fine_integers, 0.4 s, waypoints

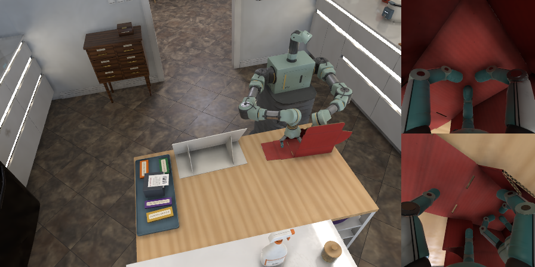R 536 -191 48, 2 17 -98, 9 98 17, 117, tips 0 -66 147, 56 34 146, -57 36 146. L 555 -71 -3, 2 0 -100, 35 94 1, 25, tips 0 22 127, 18 -9 127, -17 -10 127. Base. Camera 1558 -894 1370, -69 9 -72, 21 97 -8
53641,-19085,4772,1499,31103,2714,11656,0,-6596,14663,5635,3438,14649,-5660,3563,14646,55535,-7053,-349,5505,30779,71,2490,0,2201,12719,1767,-923,12666,-1670,-988,12715,0,0,0

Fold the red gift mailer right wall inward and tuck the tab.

53663,-19968,4733,1451,31141,2685,9389,0,-5295,14662,4654,2690,14637,-4787,2807,14643,55508,-6993,-1859,5540,30883,76,3834,0,2762,13281,2321,-1334,13235,-2317,-1337,13275,-2,-8,-2
